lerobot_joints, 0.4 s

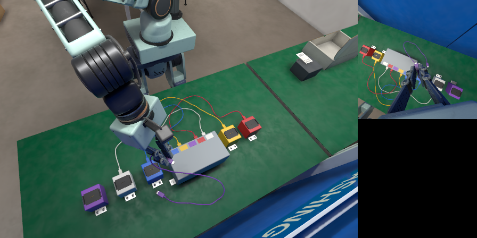R joints 75 60 84 88 131 -67 -30, 572 -203 293, 28 21 -94, 61 -79 0, 11. Torso joints 411. Base. Camera 724 -264 764, -44 26 -86, 44 89 5
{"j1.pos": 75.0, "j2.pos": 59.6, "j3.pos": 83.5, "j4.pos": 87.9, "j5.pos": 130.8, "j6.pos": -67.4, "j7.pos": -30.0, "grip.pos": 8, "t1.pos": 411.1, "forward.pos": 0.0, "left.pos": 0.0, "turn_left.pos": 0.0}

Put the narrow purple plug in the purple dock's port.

{"j1.pos": 76.1, "j2.pos": 59.5, "j3.pos": 83.4, "j4.pos": 87.5, "j5.pos": 130.5, "j6.pos": -67.5, "j7.pos": -30.5, "grip.pos": 0, "t1.pos": 411.1, "forward.pos": -0.2, "left.pos": -0.1, "turn_left.pos": 0.0}
